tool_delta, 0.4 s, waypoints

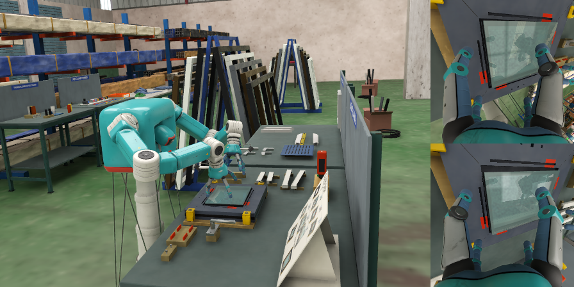R -5 571 1663, 11 91 40, 85 -29 43, 126, tips 0 -69 125, 73 0 123, 0 73 123, -69 0 124. L 50 569 1883, -10 90 -43, 51 -33 -80, 126, tips 0 73 123, 67 0 125, 0 -69 125, -73 0 123. Base. Camera 712, -1 22 97, 100 5 0

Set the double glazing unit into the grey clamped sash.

R499499497500500500500t500496499i500500500m500499500r497500499 L500500499500500500500t500500500i506500498m500497499r500500500 B500500499
